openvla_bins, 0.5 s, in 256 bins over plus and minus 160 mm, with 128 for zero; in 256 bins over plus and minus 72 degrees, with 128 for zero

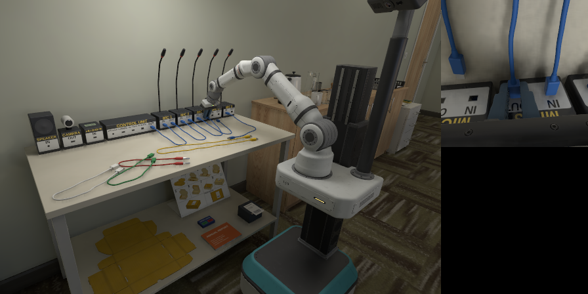R -90 -194 1647, -31 69 65, -77 22 -59, 15. Base. Camera 1301, 3 -92 -38

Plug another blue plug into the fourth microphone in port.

128 128 128 128 128 128 64 128 128 128
